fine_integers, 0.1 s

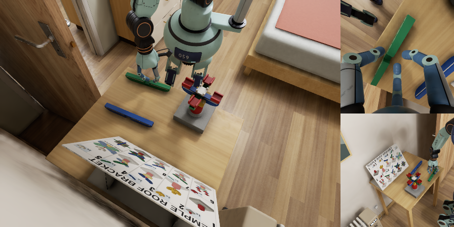R 302 -119 73, 1 14 -99, 99 -12 0, 34, tips 0 -36 147, 17 10 147, -17 10 146. Camera 822 60 709, -49 -8 -87, -24 97 5
30220,-11903,7274,-22784,-20192,-1531,3371,0,-3580,14658,1674,957,14650,-1686,975,14623

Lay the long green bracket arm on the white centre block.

30580,-11879,5545,-22735,-20148,-1580,3347,0,-3622,14649,1649,988,14642,-1680,959,14627
